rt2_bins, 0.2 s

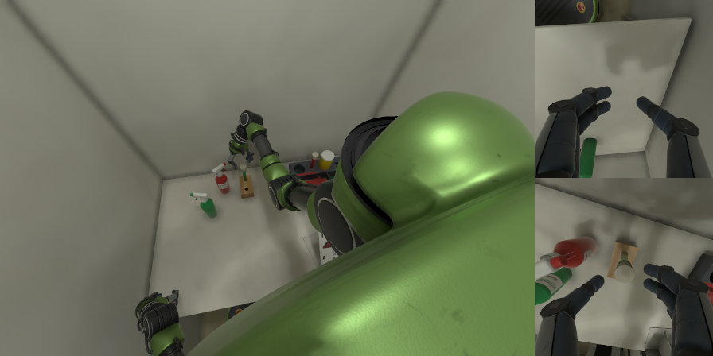R 626 -309 1010, 0 0 -100, -13 -99 0, 54, tips 0 -36 146, 12 35 146, -12 35 147. L 348 253 892, 30 -11 -95, 58 81 10, 34, tips 0 26 146, 12 -25 146, -12 -25 147. Base. Head -38 57. Camera 88 -44 1781, 42 -33 -84, -62 -78 0

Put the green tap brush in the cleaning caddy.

0 125 129 108 128 128 128 178 128 138 126 128 121 127 128 121 127 128 128 128 128 128 128 186 128 128 128 128 128 128 128 128 128 128 128 128 128 128
